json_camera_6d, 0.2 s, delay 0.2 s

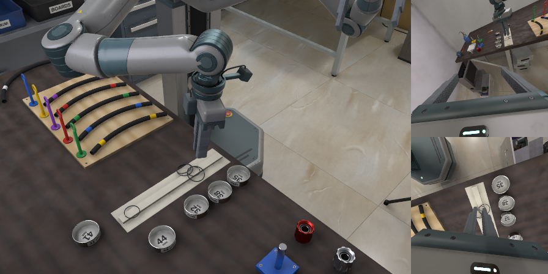R -13 29 888, -9 73 68, 28 67 -69, 15. L 420 -299 986, -32 90 -29, -80 -10 59, 128. Camera 687, 0 -74 -67
{"right": {"position": [-0.013, 0.029, 0.888], "rotation": [0.956, -0.124, 0.266, 0.278, 0.672, -0.687], "gripper": 0.015}, "left": {"position": [0.420, -0.299, 0.986], "rotation": [-0.506, -0.425, -0.751, -0.800, -0.095, 0.592], "gripper": 0.128}}

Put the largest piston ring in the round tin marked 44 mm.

{"right": {"position": [-0.021, 0.050, 0.902], "rotation": [0.956, -0.075, 0.284, 0.260, 0.666, -0.699], "gripper": 0.015}, "left": {"position": [0.420, -0.299, 0.986], "rotation": [-0.505, -0.426, -0.750, -0.800, -0.095, 0.593], "gripper": 0.128}}
